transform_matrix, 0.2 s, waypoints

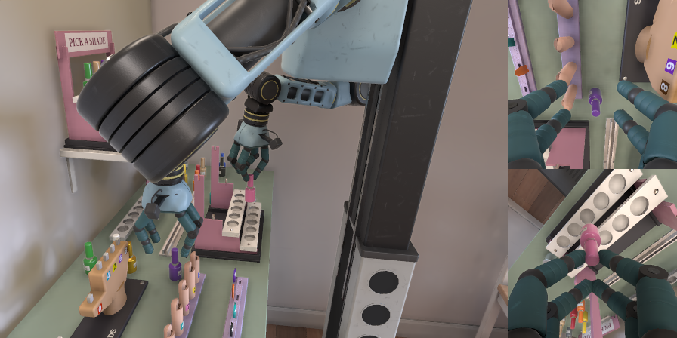R 192 -129 171, 12 -6 -99, 70 72 4, 9, tips 19 -13 130, 19 12 130, -19 5 129, -19 -6 129. L 310 130 120, 0 0 -100, 100 0 0, 50, tips 19 33 131, 19 -34 131, -19 -33 131, -19 33 131. Base. Camera 127 686 511, 5 -93 -37, -100 -8 6
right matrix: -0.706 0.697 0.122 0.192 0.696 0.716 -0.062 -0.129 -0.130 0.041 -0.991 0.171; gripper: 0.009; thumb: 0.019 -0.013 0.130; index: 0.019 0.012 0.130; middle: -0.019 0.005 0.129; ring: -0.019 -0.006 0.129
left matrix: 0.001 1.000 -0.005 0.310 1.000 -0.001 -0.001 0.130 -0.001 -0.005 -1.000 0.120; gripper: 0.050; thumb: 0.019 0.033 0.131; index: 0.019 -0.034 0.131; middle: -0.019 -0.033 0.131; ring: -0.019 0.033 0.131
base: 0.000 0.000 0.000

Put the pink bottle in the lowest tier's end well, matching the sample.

right matrix: -0.439 0.891 0.113 0.179 0.884 0.451 -0.123 -0.070 -0.161 0.046 -0.986 0.156; gripper: 0.000; thumb: 0.019 -0.003 0.126; index: 0.019 -0.004 0.123; middle: -0.019 -0.006 0.123; ring: -0.019 0.005 0.123
left index: 0.019 -0.033 0.131
